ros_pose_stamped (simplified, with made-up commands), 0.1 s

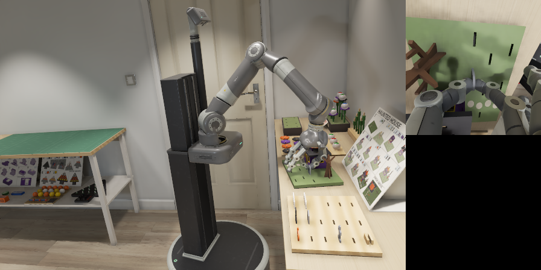R 524 -21 59, -14 7 -99, -91 -39 10, 0, tips 0 -12 175, 30 95 177, 0 10 178, -30 96 176. Base. Camera 685 -1289 649, -45 84 -31, 89 43 -12
pose: {position: {x: 0.5241, y: -0.0207, z: 0.0595}, orientation: {x: 0.830, y: -0.552, z: -0.081, w: 0.009}}
gripper: {position: 0.0000}
thumb: {thumb_x: 0.0000, thumb_y: -0.0117, thumb_z: 0.1753}
index: {index_x: 0.0303, index_y: 0.0947, index_z: 0.1765}
middle: {middle_x: 0.0000, middle_y: 0.0099, middle_z: 0.1776}
ring: {ring_x: -0.0303, ring_y: 0.0956, ring_z: 0.1757}
base: {forward: 0.0000, left: 0.0000, turn_left: 0.000}

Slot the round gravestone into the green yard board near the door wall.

pose: {position: {x: 0.5242, y: -0.0206, z: 0.0583}, orientation: {x: 0.830, y: -0.552, z: -0.081, w: 0.009}}
gripper: {position: 0.0001}
thumb: {thumb_x: 0.0000, thumb_y: -0.0137, thumb_z: 0.1753}
index: {index_x: 0.0303, index_y: 0.0944, index_z: 0.1767}
middle: {middle_x: 0.0000, middle_y: 0.0109, middle_z: 0.1776}
ring: {ring_x: -0.0303, ring_y: 0.0952, ring_z: 0.1759}
